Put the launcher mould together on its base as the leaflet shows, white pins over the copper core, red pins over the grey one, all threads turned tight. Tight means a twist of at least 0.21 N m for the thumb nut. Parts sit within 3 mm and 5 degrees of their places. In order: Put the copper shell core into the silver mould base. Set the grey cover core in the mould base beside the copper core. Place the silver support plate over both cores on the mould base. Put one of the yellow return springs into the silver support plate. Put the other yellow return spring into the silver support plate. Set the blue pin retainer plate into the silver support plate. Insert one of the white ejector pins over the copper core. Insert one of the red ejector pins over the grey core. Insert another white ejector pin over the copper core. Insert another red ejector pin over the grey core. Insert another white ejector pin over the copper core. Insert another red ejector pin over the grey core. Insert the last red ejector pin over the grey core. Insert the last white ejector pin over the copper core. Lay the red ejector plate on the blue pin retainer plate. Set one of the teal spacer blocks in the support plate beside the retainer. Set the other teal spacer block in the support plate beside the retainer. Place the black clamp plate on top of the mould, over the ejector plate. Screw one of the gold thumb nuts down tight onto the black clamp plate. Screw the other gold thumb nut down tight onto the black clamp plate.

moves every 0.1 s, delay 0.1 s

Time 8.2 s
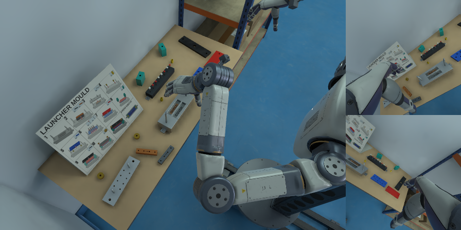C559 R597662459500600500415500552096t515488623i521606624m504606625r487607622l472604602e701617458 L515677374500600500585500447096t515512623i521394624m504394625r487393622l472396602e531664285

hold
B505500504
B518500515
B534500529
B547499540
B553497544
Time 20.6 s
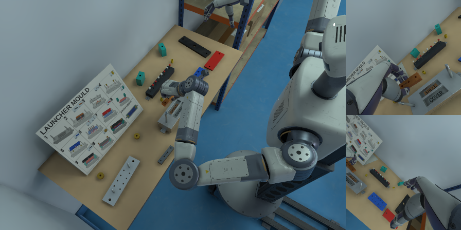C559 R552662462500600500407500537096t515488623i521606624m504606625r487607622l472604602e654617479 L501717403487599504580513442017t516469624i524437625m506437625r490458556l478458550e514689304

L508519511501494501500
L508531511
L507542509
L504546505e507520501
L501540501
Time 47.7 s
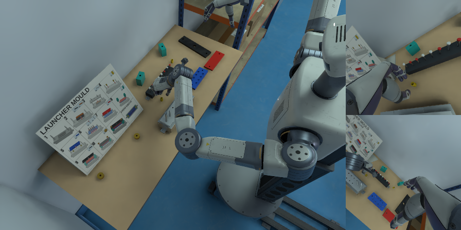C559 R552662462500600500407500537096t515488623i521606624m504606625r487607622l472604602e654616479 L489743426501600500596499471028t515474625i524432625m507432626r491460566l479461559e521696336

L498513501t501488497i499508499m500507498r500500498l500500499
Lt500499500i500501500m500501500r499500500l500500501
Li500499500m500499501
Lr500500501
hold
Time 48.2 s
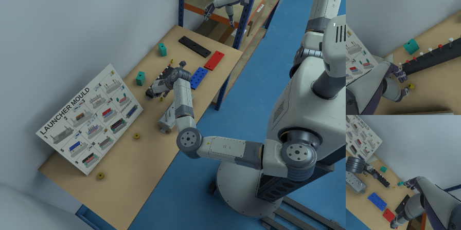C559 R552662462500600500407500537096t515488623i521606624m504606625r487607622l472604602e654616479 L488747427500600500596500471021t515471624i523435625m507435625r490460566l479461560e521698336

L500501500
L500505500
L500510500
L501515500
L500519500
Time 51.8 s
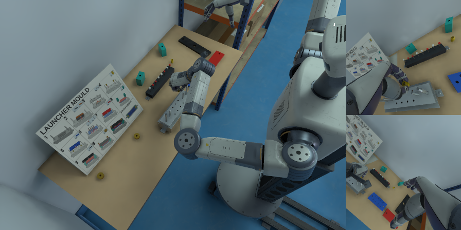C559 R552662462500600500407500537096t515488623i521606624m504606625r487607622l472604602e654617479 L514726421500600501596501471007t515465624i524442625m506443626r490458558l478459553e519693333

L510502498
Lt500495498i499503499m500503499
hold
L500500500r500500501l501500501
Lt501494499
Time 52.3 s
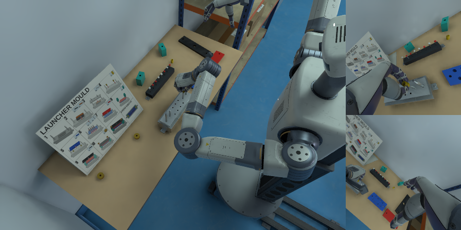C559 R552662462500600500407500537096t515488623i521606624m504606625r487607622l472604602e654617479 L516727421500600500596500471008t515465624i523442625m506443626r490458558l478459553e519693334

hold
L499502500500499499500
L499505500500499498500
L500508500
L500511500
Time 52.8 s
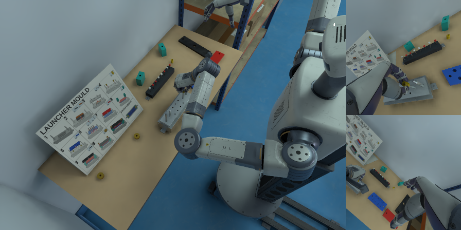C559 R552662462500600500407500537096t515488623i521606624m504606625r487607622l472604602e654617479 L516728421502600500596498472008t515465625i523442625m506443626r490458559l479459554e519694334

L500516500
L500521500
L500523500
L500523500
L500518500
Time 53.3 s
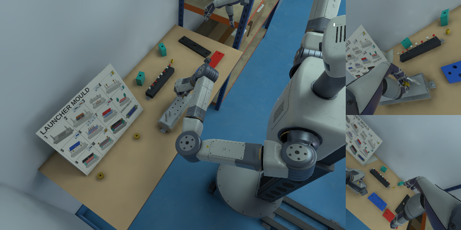C559 R552662462500600500407500537096t515488623i521606624m504606625r487607622l472604602e654617479 L516738421502600500596498472008t515465625i523442625m506443626r490458559l479459554e521699332

L500512500t500495498i500502499m500502499
L500505500t500498500i500501500m500501500
Lt500501500i500499500m500499500
Lt500503500i500497500m500497500
Lt500505500i500495500m500495500
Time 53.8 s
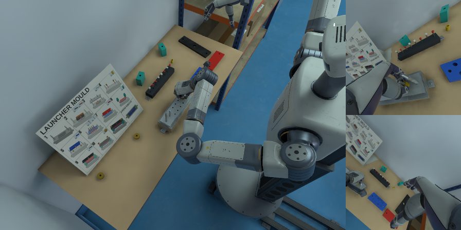C559 R552662462500600500407500537096t515488623i521606624m504606625r487607622l472604602e654617479 L516741421502600500596498472011t515467625i524441625m506441626r490458559l479459554e521701332

Lt500506499i500492500m500491499r500501503l500501502
Li500496500m500494499r500502503l500501504
Lt500502500m500497500r500502504l500501504
Lr500501503l501501503
Ll500500502
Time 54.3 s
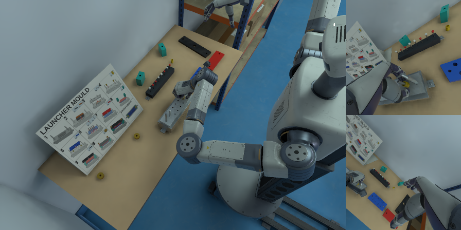C559 R552662462500600500407500537096t515488623i521606624m504606625r487607622l472604602e654617479 L516741421502600500596498472023t514472624i524435625m506434625r490460563l478460558e521701332

Lr500500502
Lr500500502l500500501
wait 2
R500500501
R501499505500501501500
R503498513499504502500
R506496522499506503500
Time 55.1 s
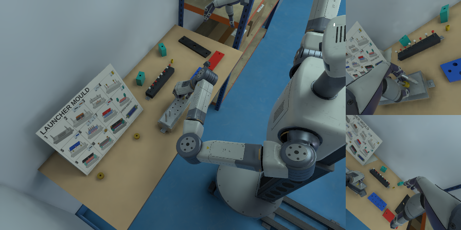C559 R552662463499600500407499537096t515488623i521606624m504606625r487607622l472604602e655618480 L516741421502600500596498472023t514472625i524435625m506434626r490460566l478461560e521701332

R508496532498509504500e516513505
R511497540498511505500e519517506
R514499547497513506500e522524509
R517503552496514506500e522531511
R519509555494515506500e521536512
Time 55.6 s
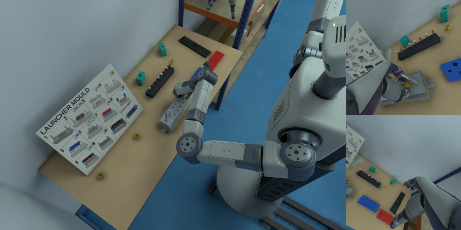C559 R556661479491600497415494552096t515488623i521606624m504606625r487607622l472604602e663625483 L516741421502600500596498472023t514472625i524435625m506434626r490460566l478461560e521701332

R519517556493515505500e519541513
R517524554493515504500e514546514 L500500500
R514533550492514504500e508548513
R508541544492513502500e502550513
R500547536492511501500e492552514
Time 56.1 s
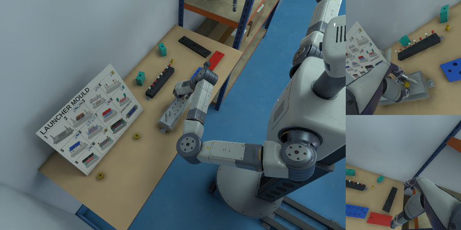C559 R565672508479597486433496574096t515488623i521606624m504606625r487607622l472604602e671652491 L516741421502600500596498472023t514472625i524435625m506434626r490460566l478461560e521701332

R490552528492508499500e483553515
R480553517492505498500e474550514
R472553507494503496500e466547512
R463548498496501496500e459538510
R456541490499499495500e453531508 Le498499500
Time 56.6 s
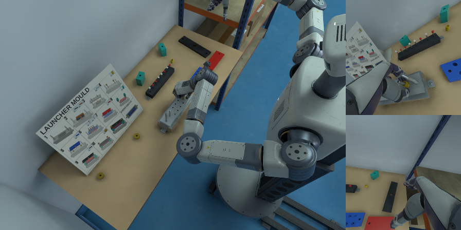C559 R556698517480595476441508580096t515488623i521606624m504606625r487607622l472604602e657676497 L516741421502600500596498472023t514472625i524435625m506434626r490460566l478461560e521701332

R452533484502497494500e451524505
R451526479504496494500e448514503
R452519477506495494500e449507501
R455511477508495495500e450504498
R458506477509495495500e453499496
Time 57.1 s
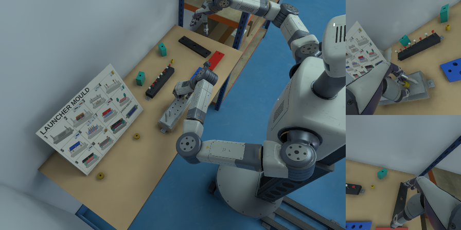C559 R533712509491597479437511577096t515488623i521606624m504606625r487607622l472604602e632683498 L516741421502600500596498472023t514472625i524435625m506434626r490460566l478461560e521700332

R462501479509496496500e458494495
R468497482510496497500e464491495
R474495485509497498500e471490495
R480495488508497498500e476491495
R485495491506498498500e482491496
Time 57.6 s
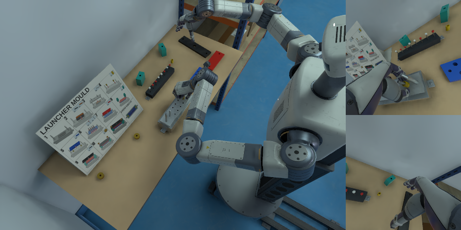C559 R518712500498600494433504574096t515488623i521606624m504606625r487607622l472604602e617680496 L516741421502600500596498472023t514472625i524435625m506434626r490460566l478461560e521700332

R490496494504499499500
hold
L500500500
hold
R500500500
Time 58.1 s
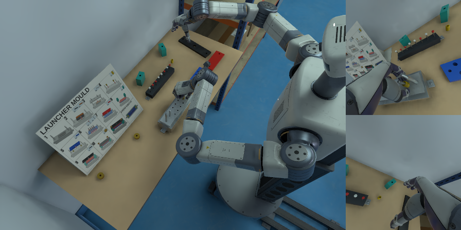C559 R513710498500600500431500573096t515488623i521606624m504606625r487607622l472604602e611678495 L516741421502600500596498472023t514472625i524435625m506434626r490460566l478461560e521700332

hold
hold
Rr500499500
Ri501500500m501500500r500480501l501492504
Ri502500500m502500500r501448487l503463506
Ri502500500r502437457l507439486
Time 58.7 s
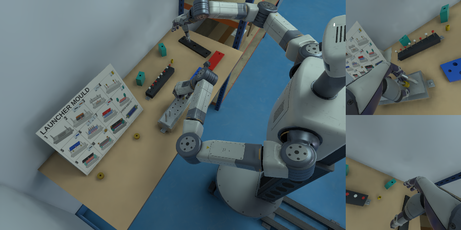C559 R513710498500600500431500573096t515488623i522605624m504606625r487594623l472599605e611678495 L516741421502600500596498472023t514472625i524435625m506434626r490460566l478461560e521700332

Rr502458447l506447460
Rr502486461l505473456
Rr501499487l501496474
Rr500500498l500500491
R500499500t500505501i501493501m500494500r500500497l500501495 L500499500
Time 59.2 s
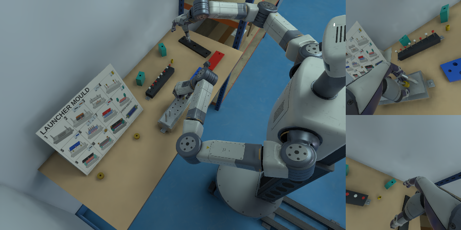C559 R513710498500600500431500573096t515488623i523606624m506606625r490540569l479539564e611678495 L516741420502600500596498472023t514472625i524435625m506434626r490460566l478461560e521700332

R500494500t500512501i501485501m500488500 L500494500
R499490500t500513501i500486501m500488500 L500486499
R496491499t500513500i500489500m500488500l500500499 L499472497
R492497499t500512500i500489500m500488500 L498462491
R485512498t500513500i500489500m500488500 L496456481e487471486
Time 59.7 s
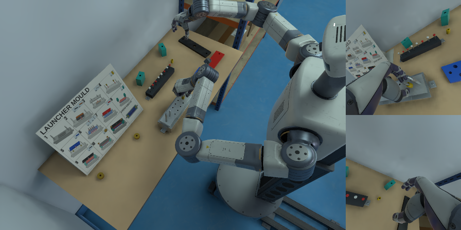C559 R512707498500600499431500573067t515506624i524586626m506589625r490540566l479539560e609677494 L516731419502600500596498472023t514472625i524435625m506434626r490460566l478461560e519696331

R479528497t500513500i500489500m500488500 L495459469e484466474
R477541496t500511500i500488500m501488500 L492468458e486474462
R479547497501500500500t500510500i500488500m501488500 L491478451e490487453
R486551498t500509500i500494500m500489500 L491485447
R493553498t500507500i500495500m500495500 L491486446499500500500
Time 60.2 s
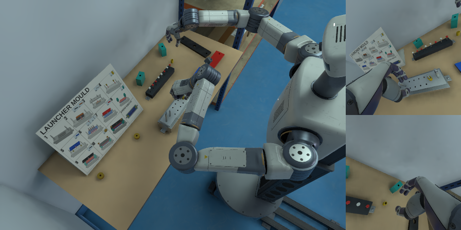C559 R502724496500600500431500573034t515521624i524569626m507572625r490540566l479539560e603682491 L513717401501600500596499472022t514472625i524435625m506434626r490460566l478461560e514686317

R499550500t500503500m500497500 L491488446
R501545500t500502499i500497499m500498499e501517496 L491488446
R501533500t501511497i499493498m500493498r500501498l500500498e500511497 L491489446
R500521500t500504499i500498499m500498499r500501500l500500499e500506498 L490488445
R500509500t501509498i499496499m500496499r500501498l501500498 L490489446
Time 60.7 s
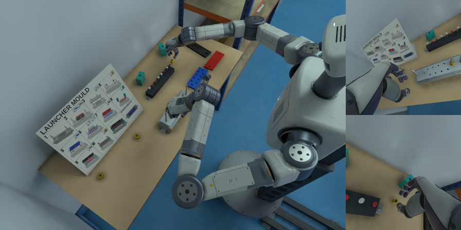C559 R501746496500600500431500573015t516532623i523562624m506563624r490540565l478539559e602692488 L508710371501600500596499472022t514472625i524435625m506434626r490460566l478461560e517683284

Rt499495502i500504501m500503501r500500501l501500501 L491488446
L491488446
L491488446e532486444
L490488446
L490488446500500501500
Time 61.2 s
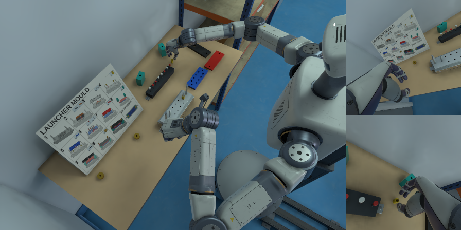C559 R502747496500600500431500573023t515528625i523566625m506566625r490540566l479539559e602692488 L503704343501600500596499472022t514472625i524435625m506434626r490460566l478461560e532677255

L491489450
L493490454
L495492466
L496495479
L497498491
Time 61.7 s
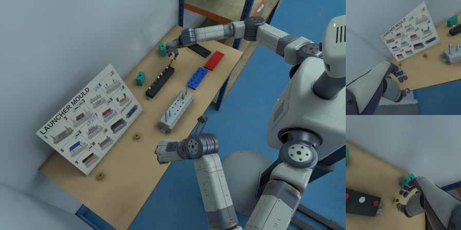C559 R502747496500600500431500573023t515528625i523566625m506566625r490540566l479539559e602692488 L501700324500600500596499472022t514472625i524435625m506434626r490460566l478461560e548672240

L498500497
hold
hold
R499504500
R499510500
R499516500
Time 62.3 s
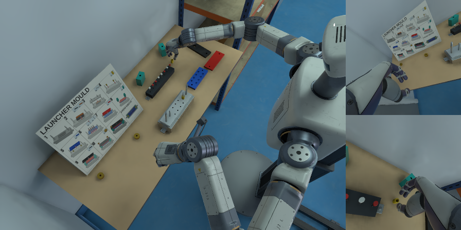C559 R502747496500600500431500573023t515528625i523566625m506566625r490540566l479539559e602692488 L500700322501600500596499472022t514472625i524435625m506434626r490460566l478461560e550672239

R499519500
R500516500
R500511500
R500505501
hold
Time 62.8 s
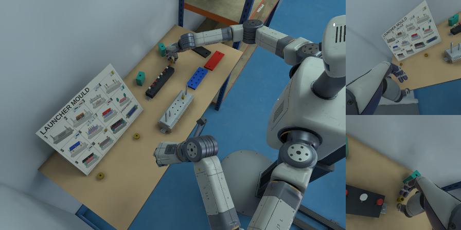C559 R501755496500600500431500573023t515528625i523566625m506566625r490540566l479539559e601696486 L500700323501600500596499472022t514472625i524435625m506434626r490460566l478461560e550672239

hold
Rt500507500i500496500m500496500
hold
Ri500496500m500496500
Rt500505500i500495500m500496500
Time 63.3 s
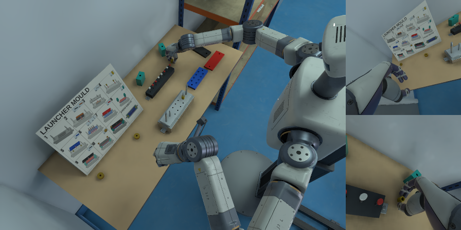C559 R501755496500600500431500573016t515532625i523563625m506563625r490540566l479539559e601696486 L500700323501600500596499472022t514472625i524435625m506434626r490460566l478461560e550672239

Rt500505500m500496500
Rt500505500i500495500m500495500
Rt500502499i500499500m500499500
Rt501507498i500497499m500498499r500500499l500500499
Rt501509496i499497498r500500497l500500497
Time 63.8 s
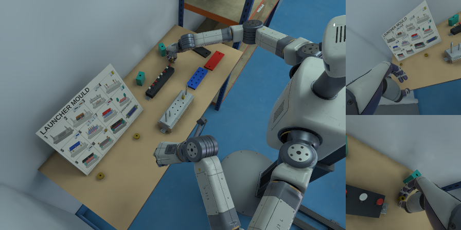C559 R501755496500600500431500573009t515535625i524560626m507559626r490540566l479539559e601696486 L500700322501600500596499472022t514472625i524435625m506434626r490460566l478461560e550672239

Rt501510497i499495498m499496498
Rr500500497l501500497
Rt501507498r500500497l501500498
Rl500500498
Rr500500497l500500498
